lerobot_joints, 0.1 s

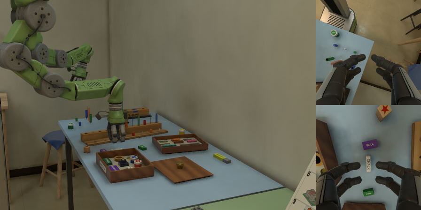R joints -18 -34 70 52 34 -108 -35, 404 -92 49, 0 0 -100, 5 100 0, 31, tips 18 -23 131, 18 23 131, -18 23 130, -18 -23 130. L joints 48 11 54 35 105 151 -5, 344 562 172, -31 -4 -95, -32 95 6, 11, tips 18 13 147, 18 -14 147, -18 -26 147, -18 28 147. Torso joints 770. Base. Camera -47 -1638 572, 38 90 -21, 92 -39 1
{"right_j1.pos": -18.1, "right_j2.pos": -33.9, "right_j3.pos": 70.4, "right_j4.pos": 52.4, "right_j5.pos": 34.3, "right_j6.pos": -107.9, "right_j7.pos": -34.6, "right_grip.pos": 24, "right_thumb_x.pos": 18.4, "right_thumb_y.pos": -23.4, "right_thumb_z.pos": 130.6, "right_index_x.pos": 18.4, "right_index_y.pos": 23.3, "right_index_z.pos": 130.8, "right_middle_x.pos": -18.4, "right_middle_y.pos": 23.5, "right_middle_z.pos": 130.4, "right_ring_x.pos": -18.4, "right_ring_y.pos": -23.5, "right_ring_z.pos": 130.2, "left_j1.pos": 47.7, "left_j2.pos": 10.6, "left_j3.pos": 54.3, "left_j4.pos": 35.5, "left_j5.pos": 104.7, "left_j6.pos": 150.9, "left_j7.pos": -4.7, "left_grip.pos": 9, "left_thumb_x.pos": 18.4, "left_thumb_y.pos": 13.2, "left_thumb_z.pos": 146.7, "left_index_x.pos": 18.4, "left_index_y.pos": -14.2, "left_index_z.pos": 146.9, "left_middle_x.pos": -18.4, "left_middle_y.pos": -26.0, "left_middle_z.pos": 146.6, "left_ring_x.pos": -18.4, "left_ring_y.pos": 27.8, "left_ring_z.pos": 147.1, "t1.pos": 770.0, "forward.pos": 0.0, "left.pos": 0.0, "turn_left.pos": 0.0}

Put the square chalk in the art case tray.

{"right_j1.pos": -18.0, "right_j2.pos": -33.1, "right_j3.pos": 69.1, "right_j4.pos": 51.9, "right_j5.pos": 33.7, "right_j6.pos": -106.6, "right_j7.pos": -35.3, "right_grip.pos": 24, "right_thumb_x.pos": 18.4, "right_thumb_y.pos": -23.3, "right_thumb_z.pos": 130.6, "right_index_x.pos": 18.4, "right_index_y.pos": 23.6, "right_index_z.pos": 130.9, "right_middle_x.pos": -18.4, "right_middle_y.pos": 23.3, "right_middle_z.pos": 130.5, "right_ring_x.pos": -18.4, "right_ring_y.pos": -23.3, "right_ring_z.pos": 130.3, "left_j1.pos": 47.7, "left_j2.pos": 10.7, "left_j3.pos": 54.3, "left_j4.pos": 35.4, "left_j5.pos": 104.7, "left_j6.pos": 150.9, "left_j7.pos": -4.7, "left_grip.pos": 9, "left_thumb_x.pos": 18.4, "left_thumb_y.pos": 12.5, "left_thumb_z.pos": 147.1, "left_index_x.pos": 18.4, "left_index_y.pos": -14.0, "left_index_z.pos": 146.8, "left_middle_x.pos": -18.4, "left_middle_y.pos": -26.1, "left_middle_z.pos": 146.6, "left_ring_x.pos": -18.4, "left_ring_y.pos": 27.3, "left_ring_z.pos": 147.7, "t1.pos": 769.9, "forward.pos": -0.1, "left.pos": 0.0, "turn_left.pos": 0.0}
